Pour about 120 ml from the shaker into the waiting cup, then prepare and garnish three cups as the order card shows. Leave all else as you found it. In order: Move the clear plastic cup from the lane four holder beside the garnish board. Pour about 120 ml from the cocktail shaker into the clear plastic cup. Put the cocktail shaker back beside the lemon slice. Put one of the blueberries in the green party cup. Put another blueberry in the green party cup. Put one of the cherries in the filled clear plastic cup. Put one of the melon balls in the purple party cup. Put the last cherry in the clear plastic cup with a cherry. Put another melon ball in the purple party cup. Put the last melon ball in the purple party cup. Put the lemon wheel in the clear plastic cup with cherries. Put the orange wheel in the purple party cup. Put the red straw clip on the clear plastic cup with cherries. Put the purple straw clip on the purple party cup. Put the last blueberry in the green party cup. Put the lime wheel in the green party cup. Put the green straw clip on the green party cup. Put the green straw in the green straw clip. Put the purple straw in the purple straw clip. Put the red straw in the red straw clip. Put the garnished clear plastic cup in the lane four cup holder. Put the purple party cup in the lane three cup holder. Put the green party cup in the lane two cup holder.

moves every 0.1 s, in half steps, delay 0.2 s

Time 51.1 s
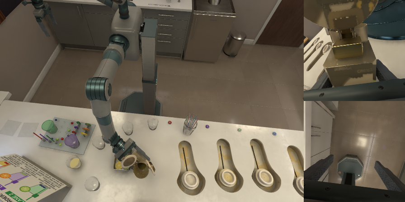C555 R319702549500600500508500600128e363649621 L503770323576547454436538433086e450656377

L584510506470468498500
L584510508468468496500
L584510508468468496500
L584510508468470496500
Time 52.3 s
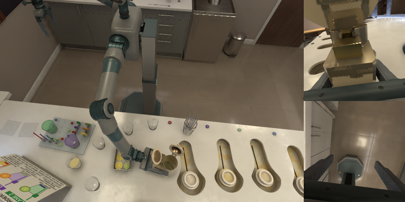C555 R319702549500600500508500600128e363649621 L538782325594526478477500403086e447691372

L502502502
hold
hold
hold
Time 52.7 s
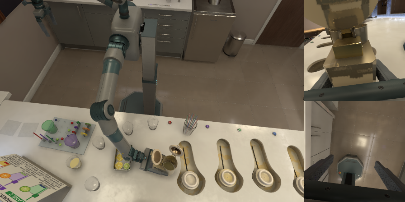C555 R319702550500600500508500600128e363649621 L538784325594526478477500403086e447693373

hold
L502500502500500500526
hold
hold
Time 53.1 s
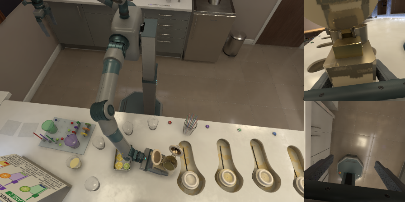C555 R319702549500600500508500600128e363649621 L538784325594525478477500403101e447693373

hold
L500498502
L489494506
L474490509
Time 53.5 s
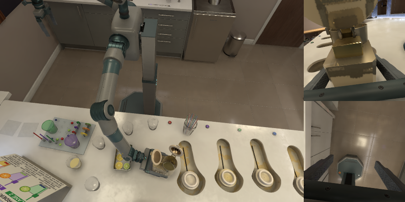C555 R319702550500600500508500600128e363649621 L538784325594525478477500403112e447693373

L446482516
L420476523
L401470526
L393468528
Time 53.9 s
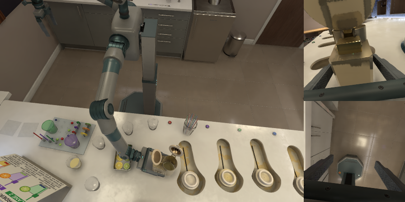C555 R319702549500600500508500600128e363649621 L529782328594526477477500403112e447687372

L390466530e514454503
L388466529e516462503
L386468533507502505500e513456505
L381466534515504509500
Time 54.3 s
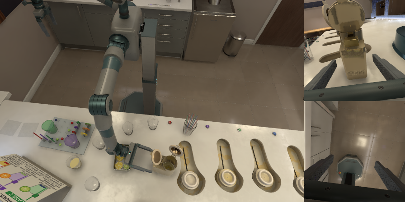C555 R319702550500600500508500600128e363649621 L509776332594526477476500403112e449677373

L379466538524506513500
L379472538530510516503
L385476537533512519500
L392480534535514519504
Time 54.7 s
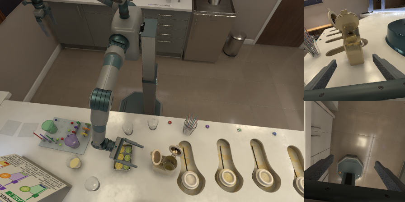C555 R319702550500600500508500600128e363649621 L487771339591536477472510405112e451667374

L393482534537514521500
L391482536539518522500e521480506
L389482536536518523500
L392482534534520523503
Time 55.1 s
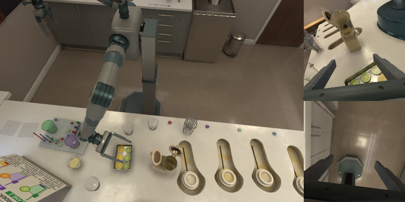C555 R319702549500600500508500600128e363649621 L464767345582554479459528413116e454661376

L393482534532520523500
L393482534532522523500
L393482534532524523500
L392482534532526525503
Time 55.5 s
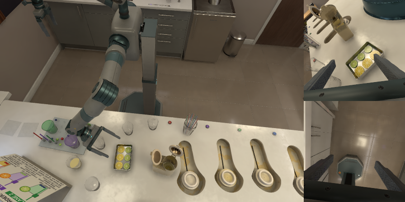C555 R319702550500600500508500600128e363649621 L447764350572567481446537425119e457659377

L390482534530526524500
L389480536528526524500
L390480534528528526500e495524493
L391480536526530525503e496532491
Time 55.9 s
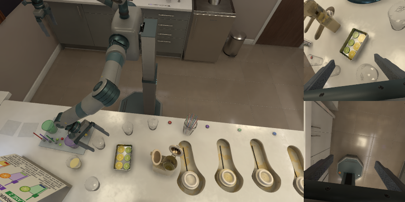C555 R319702550500600500508500600128e363649621 L424761357557581485427541445122e458660376

L390478534524530525500e487530491
L389478536524530525500e483534491
L389478536521532527500
L389478536519532528503
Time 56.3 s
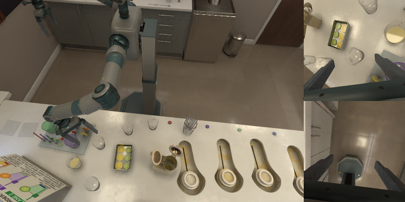C555 R319702550500600500508500600128e363649621 L406758362543590488414536464125e456664375

L390478534517532528500
L389478536517534528500
L387476535515534527500
L387476535515534529500
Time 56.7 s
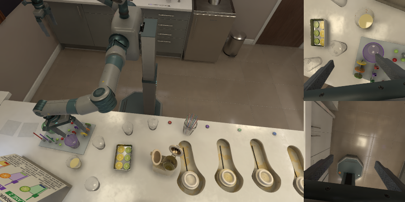C555 R319702550500600500508500600128e363649621 L385754368525596492404524487128e452670374

L390476534513534529500
L398476533511532527500
L421480527508526522500
L445486520505518515500
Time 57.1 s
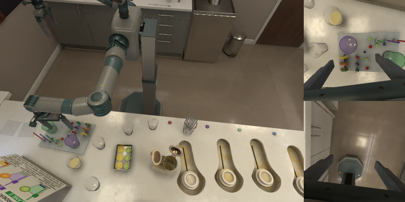C555 R319702550500600500508500600128e363649621 L365750374507600497401508509128e446678373

L473492511
L491494506501502504500
hold
hold
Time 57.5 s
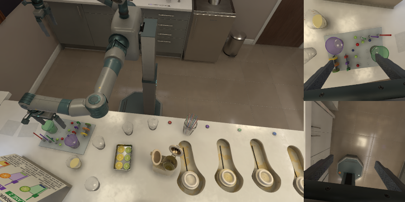C555 R319702550500600500508500600128e363649621 L358749376501600500401501517128e443680373

hold
L504510503500502500500
L506528503500502500491
L509556504500504500500
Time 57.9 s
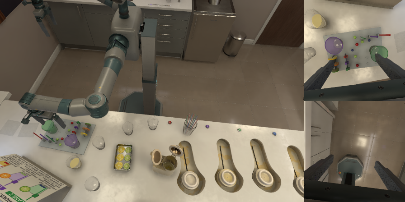C555 R319702550500600500508500600128e363649621 L358749377500600500401500517128e443680373

L511582504500506500475
L515604505500506502500
L515616507500508502468
L515614507500508502500
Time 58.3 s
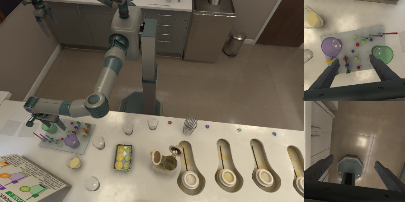C555 R319702550500600500508500600128e363649621 L359763377501600500402501520094e443681373

L513604507500508500464
L511578504
L509552504500504502500
L506524503500502502500
